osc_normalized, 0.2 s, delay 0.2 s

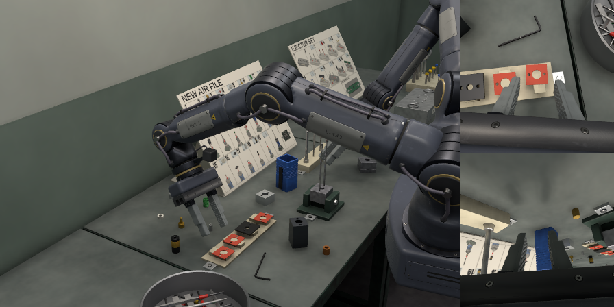R 394 -291 67, 52 41 -74, -62 78 0, 27. L 535 169 73, -53 22 -82, 38 93 0, 45. Base. Camera 78 1126 721, 36 -84 -41, -92 -39 -2

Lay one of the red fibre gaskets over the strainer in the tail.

[-0.071, 0.053, 0.027, 0.002, -0.003, 0.223, 0.50, 0.000, 0.000, 0.000, 0.000, 0.000, 0.000, 0.18, 0.000, 0.000, 0.000]
